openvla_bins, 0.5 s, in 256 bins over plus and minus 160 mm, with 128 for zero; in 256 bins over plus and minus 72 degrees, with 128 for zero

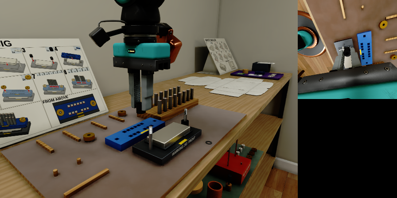R -16 8 425, 0 96 28, -77 -18 62, 19. Camera 258, -1 -96 -28

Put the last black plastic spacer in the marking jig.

133 142 130 128 128 128 0
